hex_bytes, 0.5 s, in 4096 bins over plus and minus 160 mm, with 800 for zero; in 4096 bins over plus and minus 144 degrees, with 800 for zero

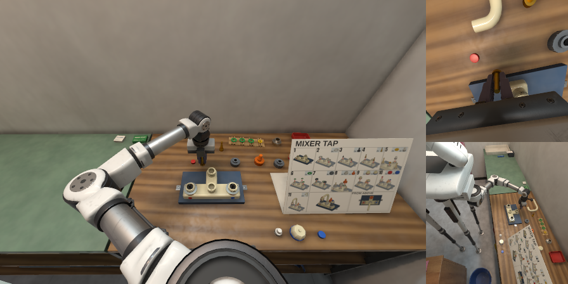R -49 577 465, 0 100 1, 100 0 0, 13. Base. Head 11 45. Camera 1446, 0 70 71, 100 0 0

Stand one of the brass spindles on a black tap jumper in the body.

32167D52A800800800FFF800800800800800
